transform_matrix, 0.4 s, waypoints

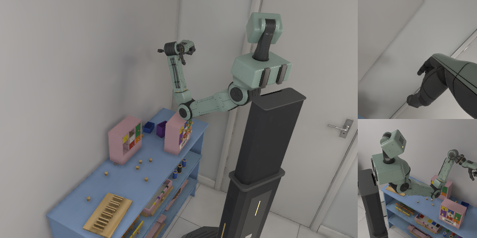R 672 -60 577, 25 -49 -84, 49 -68 54, 49, tips 19 9 148, 19 101 150, 8 52 89, -13 49 80. Base. Camera -850 931 1375, 69 -44 -57, -49 -87 8
matrix: 0.836 0.490 0.246 0.672 0.544 -0.683 -0.488 -0.060 -0.071 0.542 -0.837 0.577; gripper: 0.049; thumb: 0.019 0.009 0.148; index: 0.019 0.101 0.150; middle: 0.008 0.052 0.089; ring: -0.013 0.049 0.080
base: 0.000 0.000 0.000

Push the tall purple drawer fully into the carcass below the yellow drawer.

matrix: 0.706 0.683 0.189 0.679 0.642 -0.503 -0.578 -0.027 -0.300 0.529 -0.794 0.490; gripper: 0.044; thumb: 0.020 0.014 0.148; index: 0.020 0.098 0.150; ring: -0.013 0.048 0.080
base: 0.000 0.000 0.001
